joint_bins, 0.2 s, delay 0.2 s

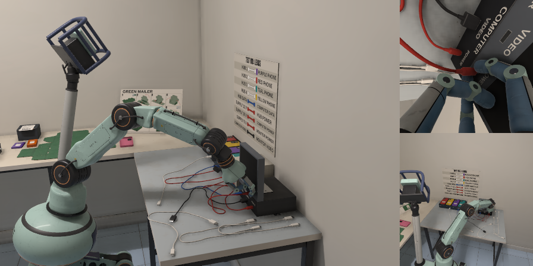R joints 36 31 65 31 51 -48, 623 -334 81, 50 0 -87, 87 -1 50, 26, tips 0 28 103, 14 14 144, -13 9 145. Torso joints 74. Base. Camera 170 -1496 710, 22 93 -30, 97 -24 -2

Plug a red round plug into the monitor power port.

128 128 128 127 129 128 60 128 128 128 122 131 130 130 128 130 128 128 128 128
